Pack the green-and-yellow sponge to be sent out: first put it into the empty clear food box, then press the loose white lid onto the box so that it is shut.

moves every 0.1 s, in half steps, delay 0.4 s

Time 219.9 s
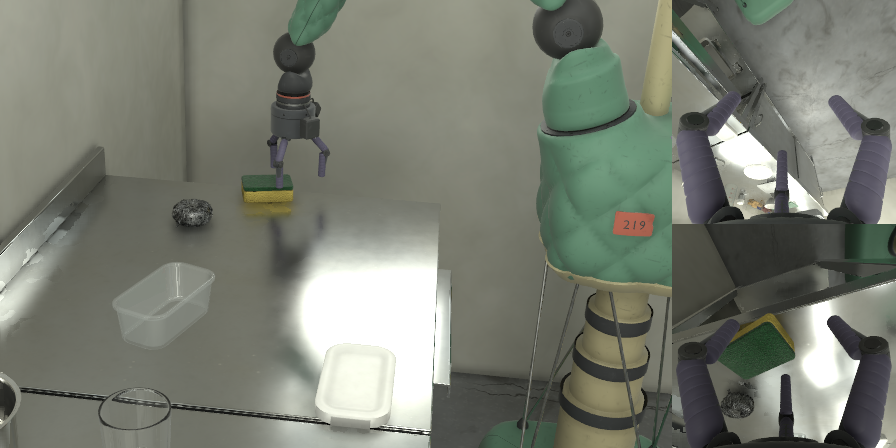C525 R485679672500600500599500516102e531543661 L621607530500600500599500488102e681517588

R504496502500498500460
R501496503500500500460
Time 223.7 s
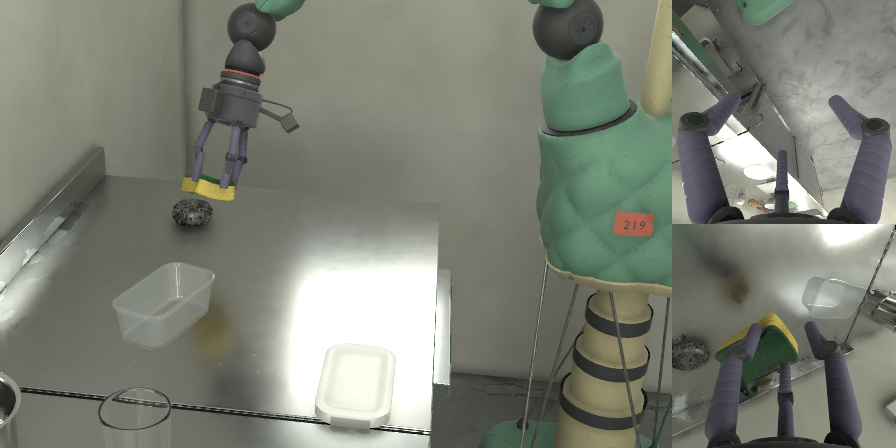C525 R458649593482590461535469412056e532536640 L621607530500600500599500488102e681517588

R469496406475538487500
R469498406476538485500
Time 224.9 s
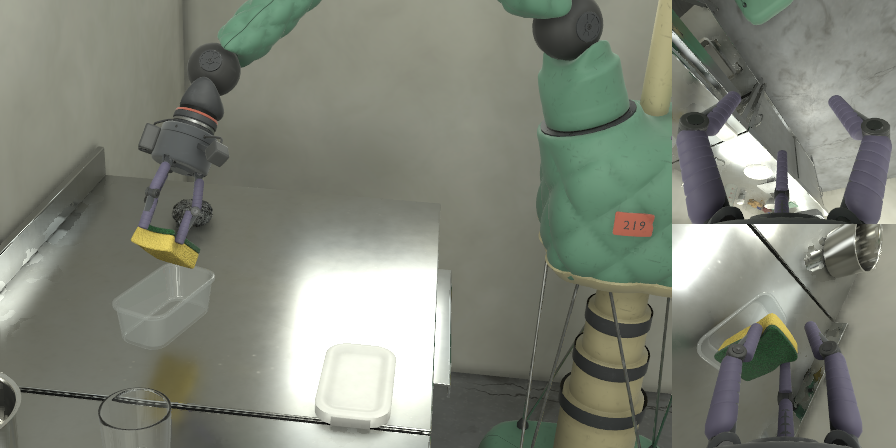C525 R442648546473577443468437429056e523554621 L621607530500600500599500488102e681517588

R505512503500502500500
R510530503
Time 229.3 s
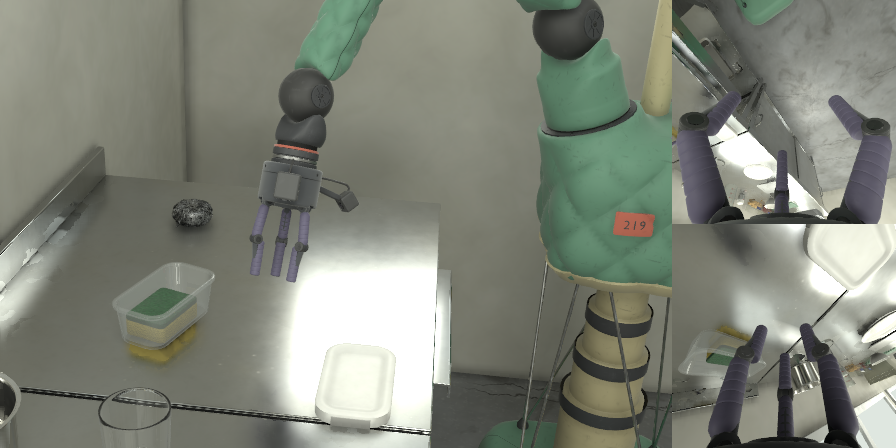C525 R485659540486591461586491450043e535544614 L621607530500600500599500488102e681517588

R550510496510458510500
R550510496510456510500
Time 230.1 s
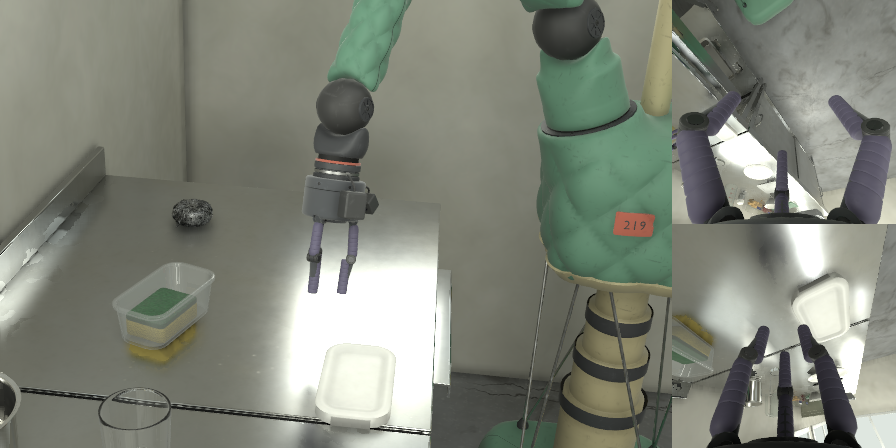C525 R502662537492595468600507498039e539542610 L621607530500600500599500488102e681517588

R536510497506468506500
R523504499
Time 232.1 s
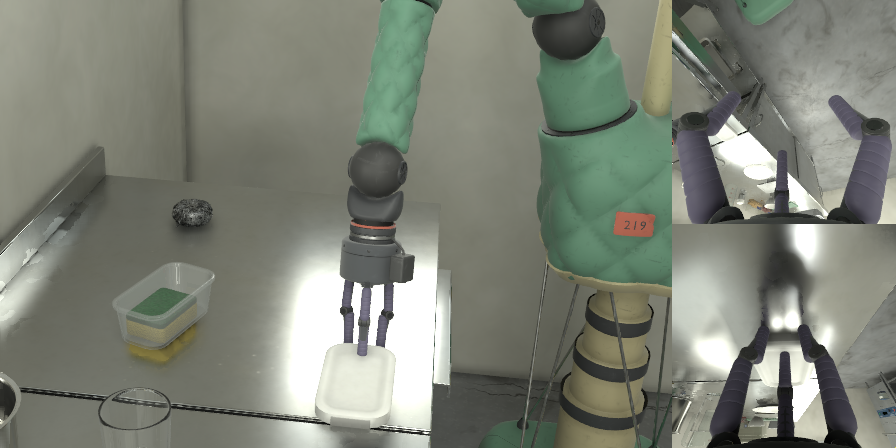C525 R516683534497597474592513538039e539555600 L621607530500600500599500488102e681516588

hold
hold
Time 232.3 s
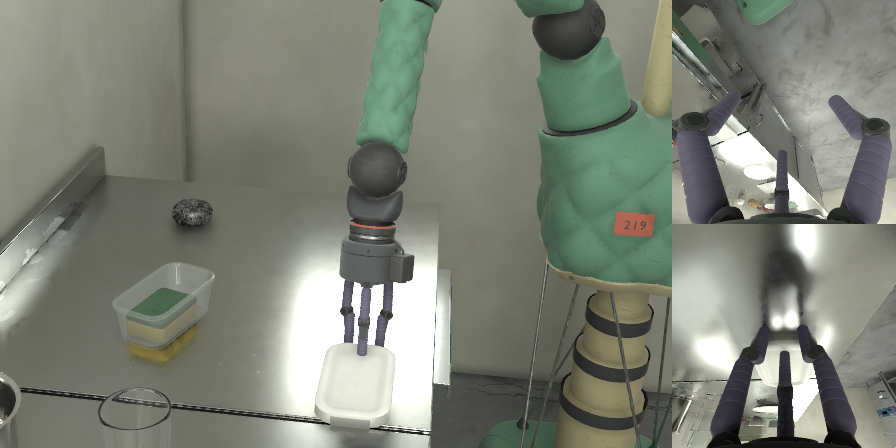C525 R516683534497596474592513538032e539555600 L621607530500600500599500488102e681517588

hold
R503494504501500498490
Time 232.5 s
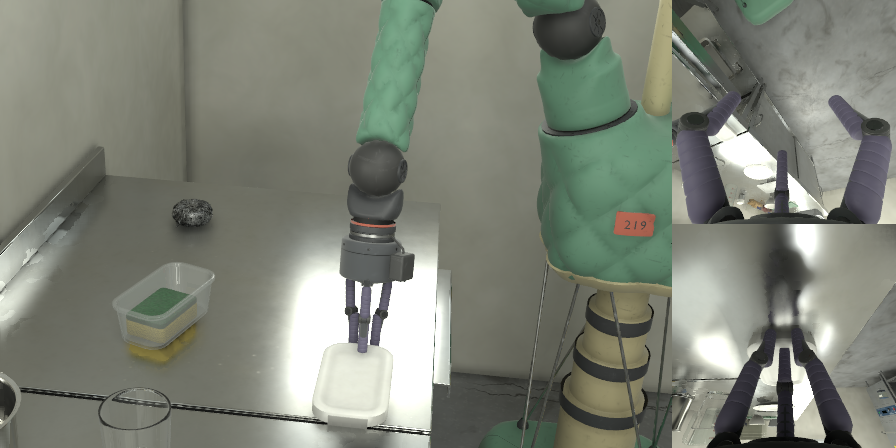C525 R516682534497596473592513538021e539554600 L622607530500600500599500488102e681517588

R503482504
R503466504
R501450503
R497432505499502502500 L505496503
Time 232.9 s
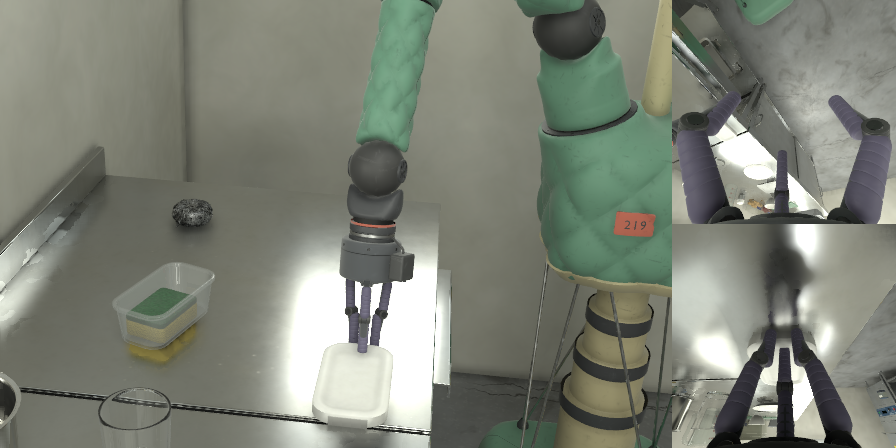C525 R516682534497596474592513538021e539554600 L621607530500600500599500488102e681517588

R488420509501504503500
R461412522501510503500
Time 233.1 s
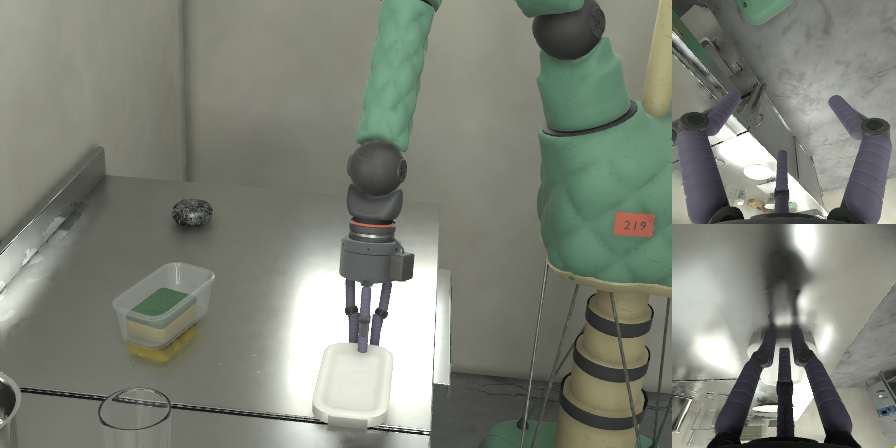C525 R516682534497597474592513538021e539554600 L621607530500600500599500488102e681517588

R432414536503514504500
R410418549503516504500
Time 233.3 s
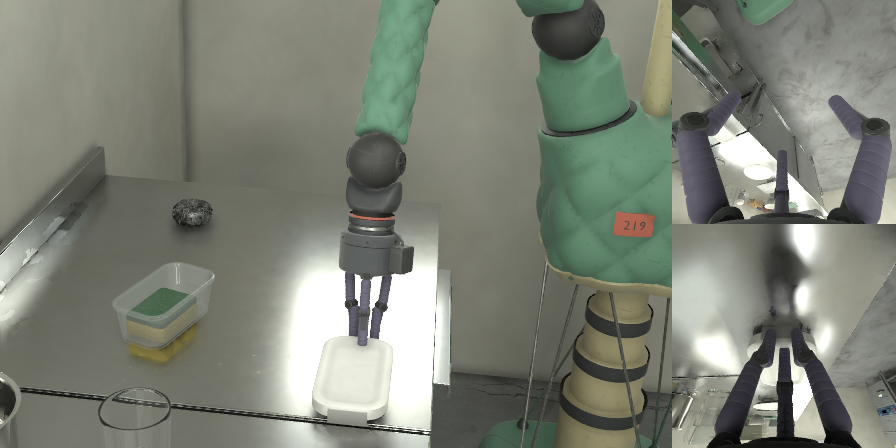C525 R516679534498597474592512538021e539551601 L621607530500600500599500488102e681517588

R401426556503516504500
R393440558500516504500
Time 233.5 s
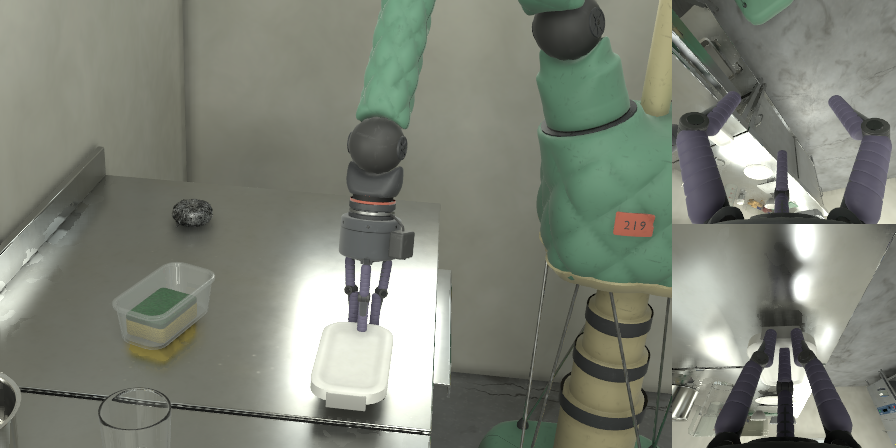C525 R515672535497597474592513537021e541547604 L621607530500600500599500488102e681517588

R388456560500516504500
R383476564502516505500
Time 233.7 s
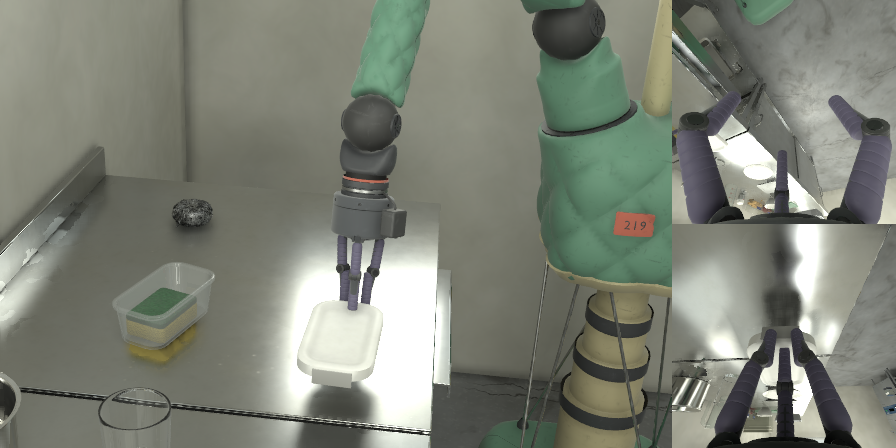C525 R510665537495597475593514533021e541543607 L622607530500600500599500488102e681517588

R382490566502518505500
R380496565502518505500
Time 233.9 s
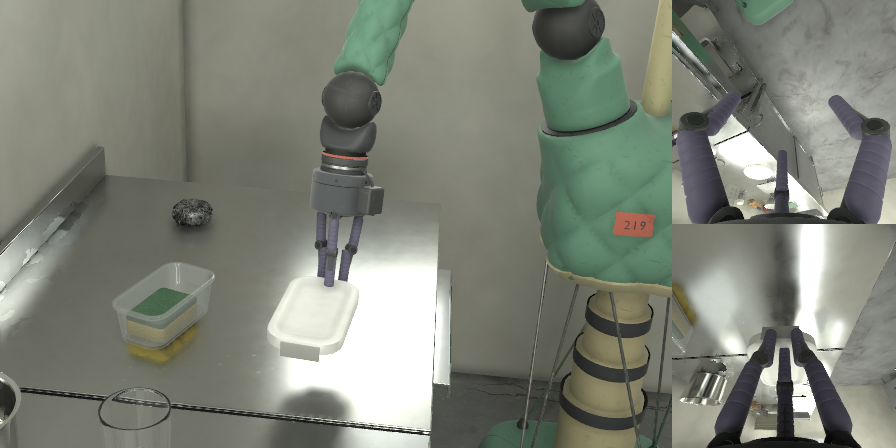C525 R502659541493597476595514529021e540540611 L621607530500600500599500488102e681517588

R380496565502518505500
R390496560500516504500
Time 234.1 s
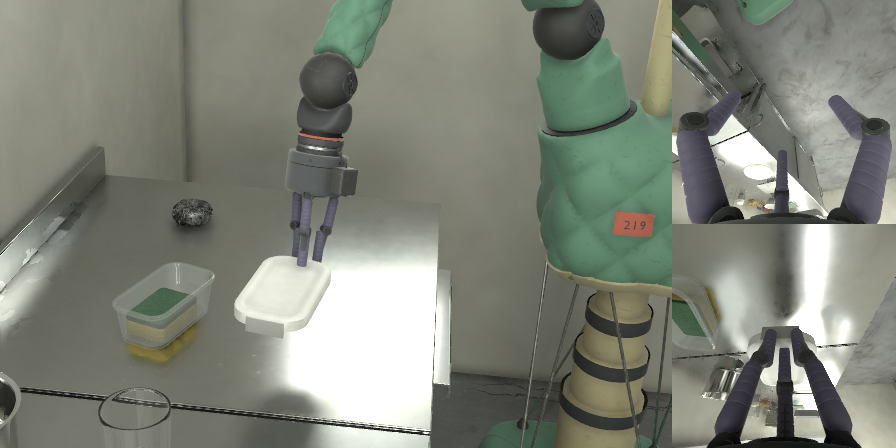C525 R492655546490597476596516524021e538539615 L621607530500600500599500488102e681517588

R401498556499514506500
R423498545500510504500
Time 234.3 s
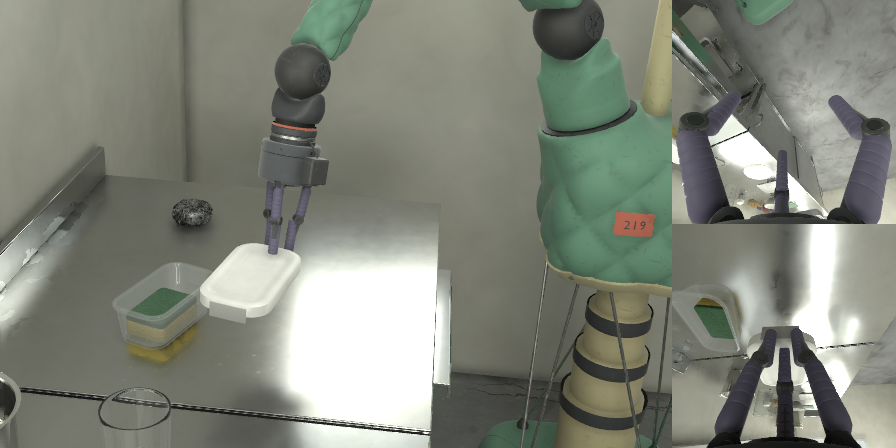C525 R482654552488597477597516520021e535540617 L621607530500600500599500488102e681517588

R446496532500508504500
R470494518
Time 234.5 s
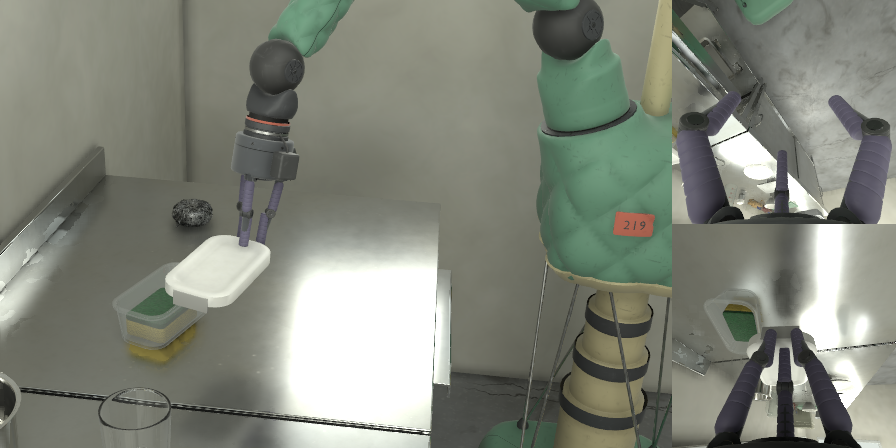C525 R471654557486597478597517515021e532543618 L621607530500600500599500488102e681517588

hold
hold
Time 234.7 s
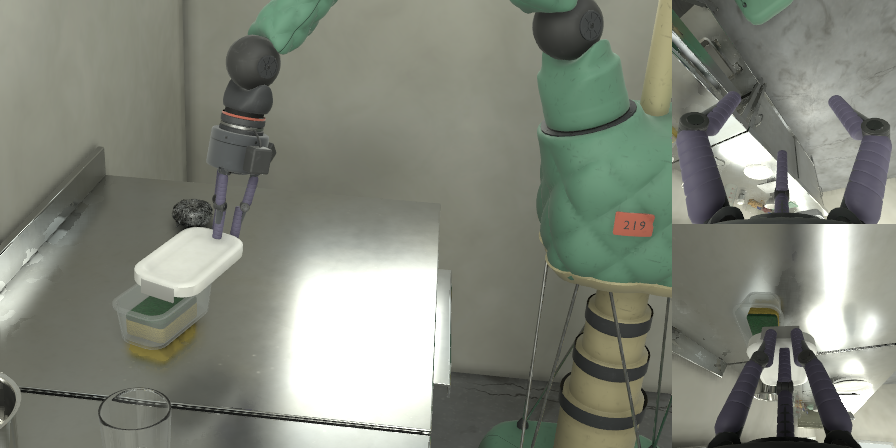C525 R462654562484596479598518510021e529545620 L621607530500600500599500488102e681517588

hold
R505510503501500503500
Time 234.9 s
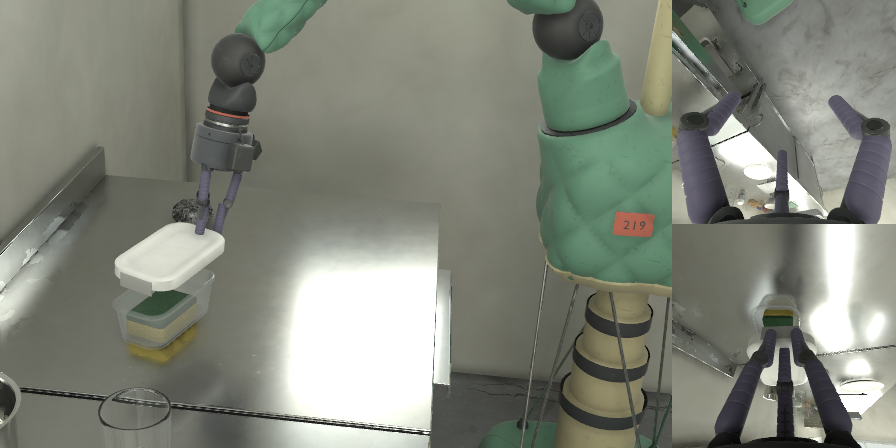C525 R457654565483596479598519508021e527547621 L621607530500600500599500488102e681517588

R508524502503500506500
R510538503505500507500
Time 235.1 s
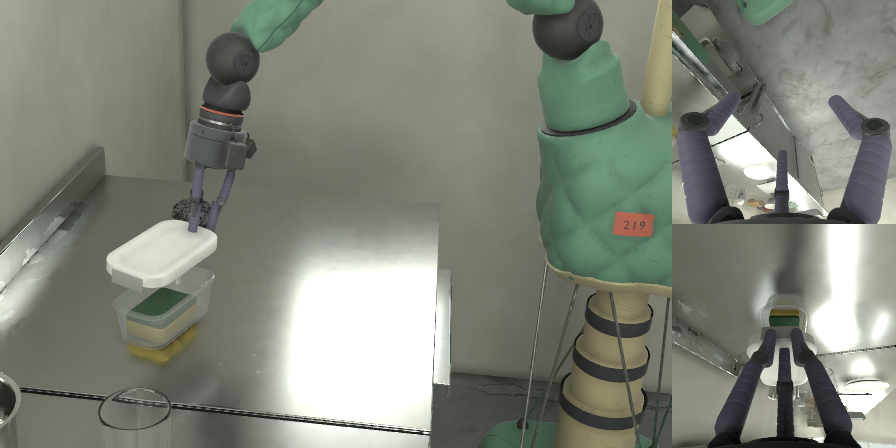C525 R455654566482596479598520507021e527548621 L621607530500600500599500488102e681517588

R510542503505500507500
R508538502
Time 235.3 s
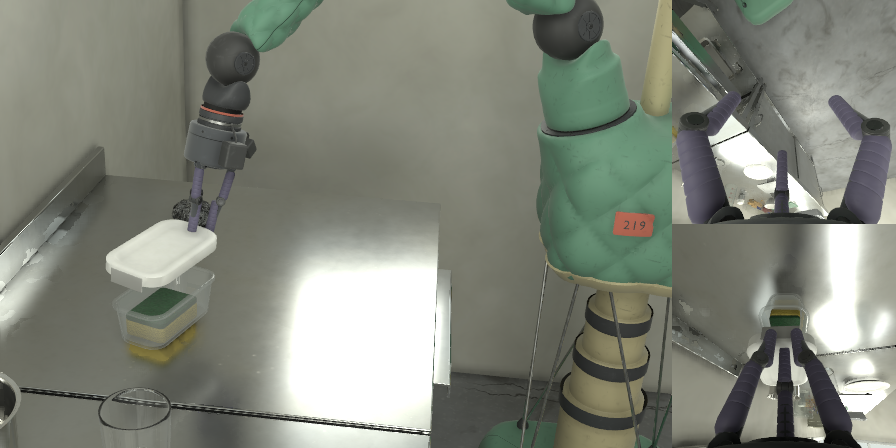C525 R455654566481596479598520507021e527548621 L621607530500600500599500488102e681517588

R505532503
R504520505501500503500
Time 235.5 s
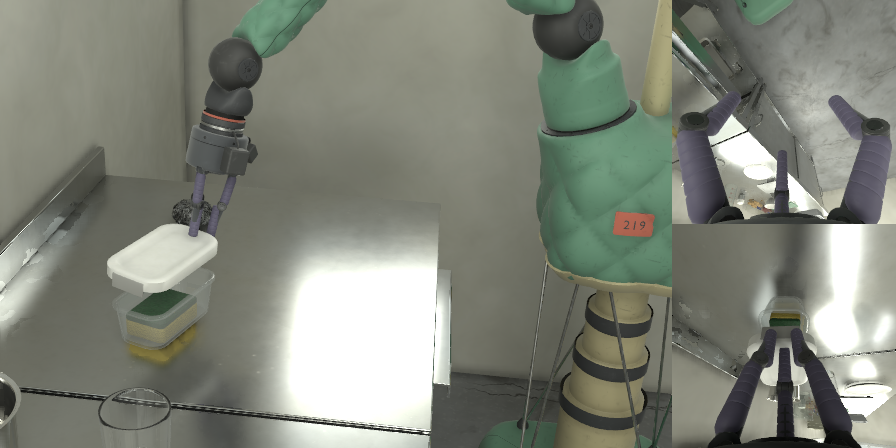C525 R455657566480596480597522507021e527548621 L621607530500600500599500488102e681517588

R505510507
R505504507
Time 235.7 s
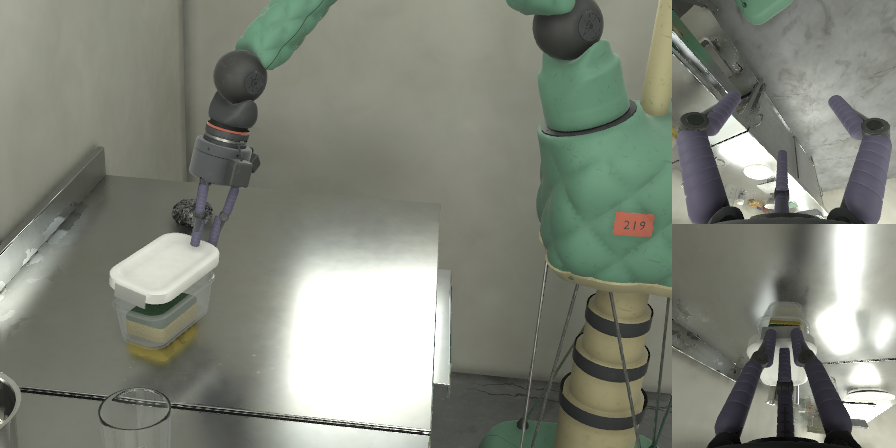C525 R456661566478596482597524507021e527550620 L621607530500600500599500488102e681517588

R502502505
R496500507
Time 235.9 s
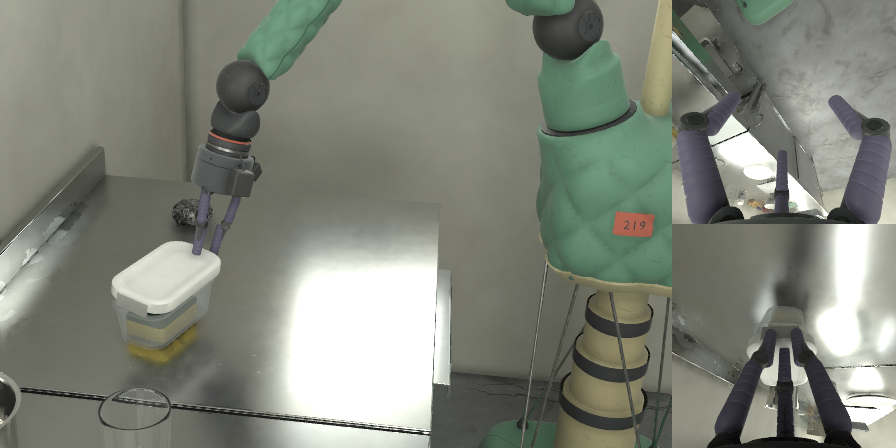C525 R456664566478596482597524508021e526552619 L621607530500600500599500488102e681517588

R492500507498502499500
R492500507498504499500
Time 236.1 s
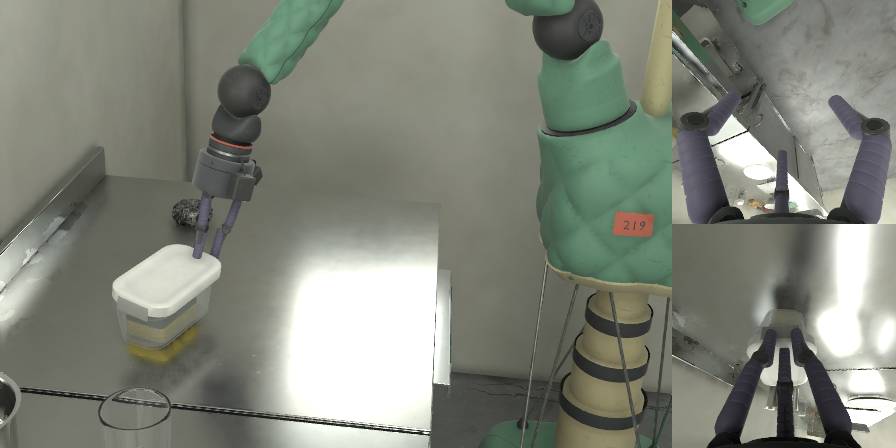C525 R456665567477596483597525508021e526552619 L621607530500600500599500488102e681517588

R495502504497504496500
R498504504497502494500
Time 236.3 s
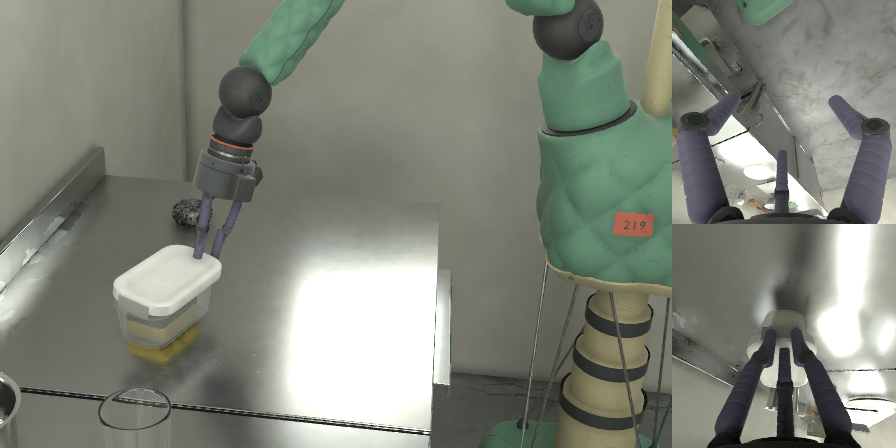C525 R456666567477596483597525508020e526552619 L621607530500600500599500488102e681517588

R498504504496500491500
R499506506494500490500
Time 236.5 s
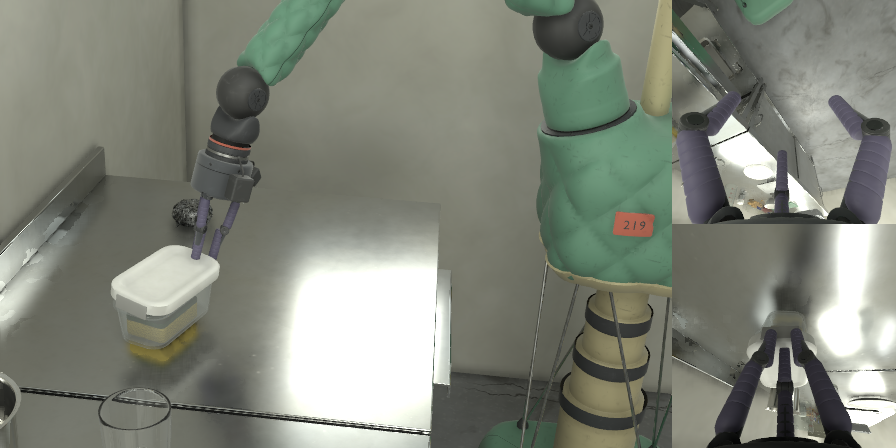C525 R455666568477596482597524507020e525553619 L621607530500600500599500488102e681517588

R500506504495500488500
R500504504495500488500
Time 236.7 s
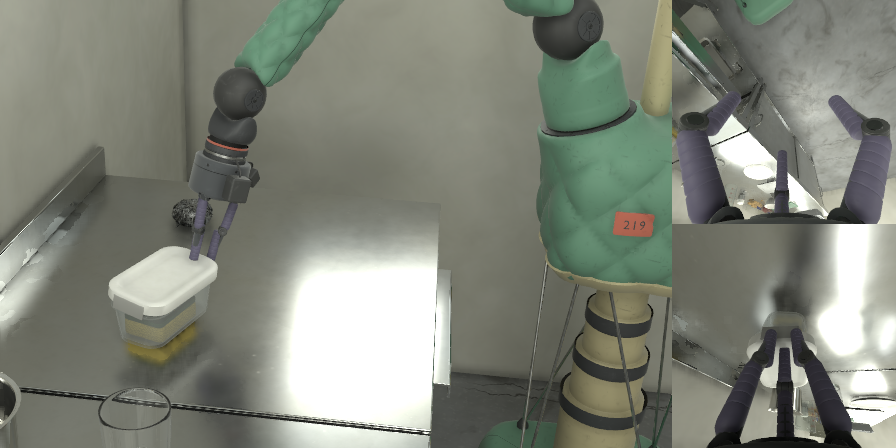C525 R455667568478596482597523506020e525554619 L621607530500600500599500488102e681517588

R499502502495500488500
hold
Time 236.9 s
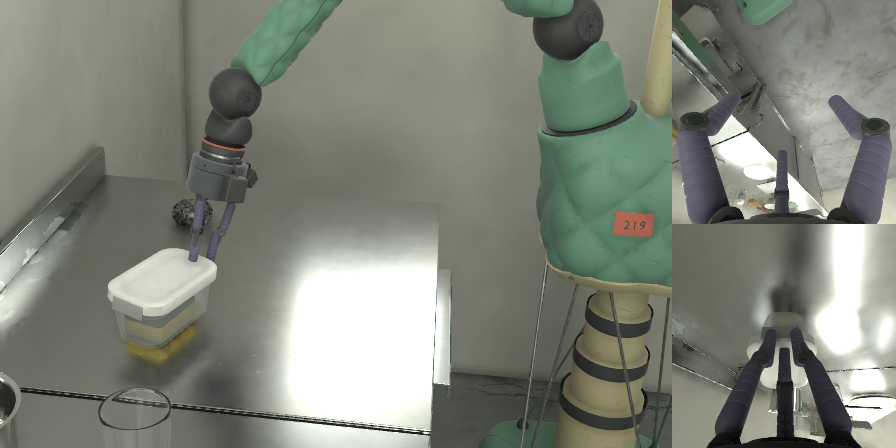C525 R455667568481596481598521506020e524555619 L621607530500600500599500488102e681517588

hold
R502498501498500499500
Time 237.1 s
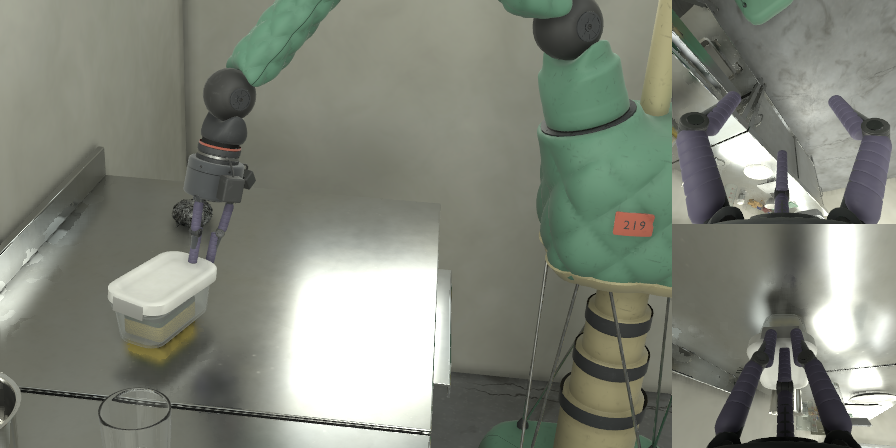C525 R454668568484597479598517505020e523556620 L621607530500600500599500488102e681517588

hold
hold
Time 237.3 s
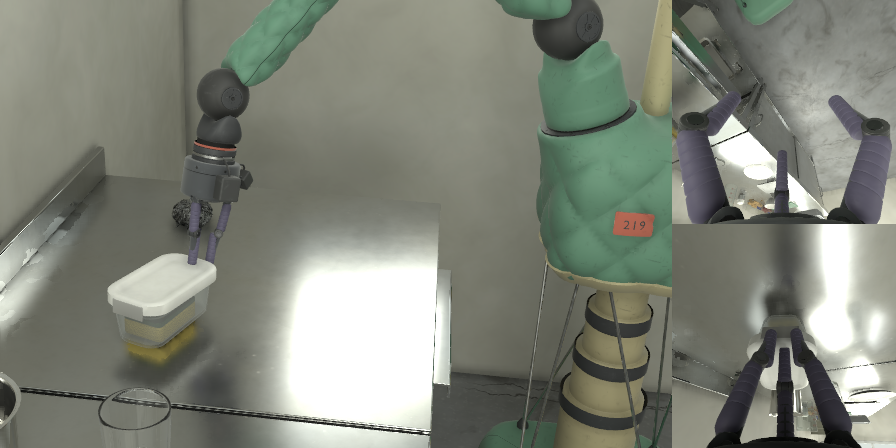C525 R454669568488597478599514505020e522558620 L621607530500600500599500488102e681517588

hold
hold
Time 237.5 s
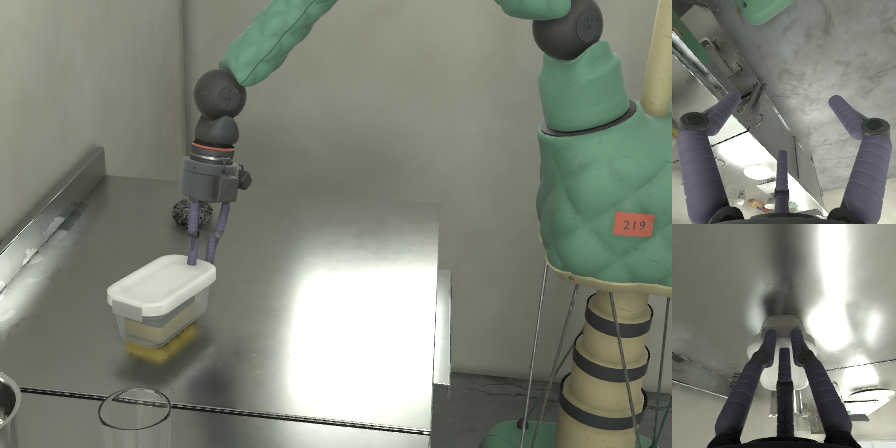C525 R454669568488597477599513505020e522558620 L621607530500600500599500488102e681517588

R503494499
R501494498503500499500
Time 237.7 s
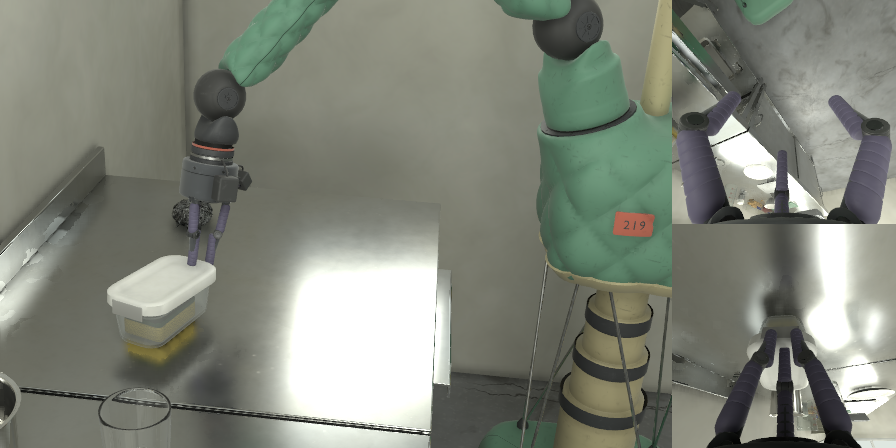C525 R454669568489597477599513505020e522559620 L621607530500600500599500488102e681517588

R501494498505500498500
R500494500508500498500
R502494501510500499500
hold
